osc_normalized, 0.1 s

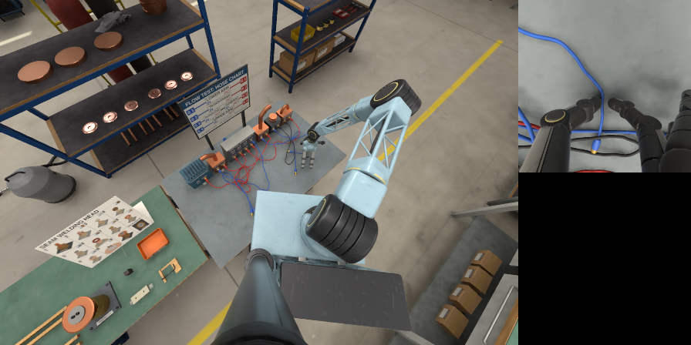R 670 -79 23, 0 0 -100, -100 -7 0, 10, tips 0 -17 175, 30 125 157, 0 16 178, -30 123 158. Base. Head 5 68. Camera -3 208 1182, 38 4 -92, 10 -100 0

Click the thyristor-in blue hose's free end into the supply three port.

[0.000, -0.003, -0.005, 0.000, 0.000, 0.000, 0.87, 0.000, 0.018, -0.002, 0.000, 0.000, 0.000, 0.000, -0.015, 0.002, 0.000, 0.000, 0.000, 0.000, 0.000, 0.000, 0.000, 0.000]
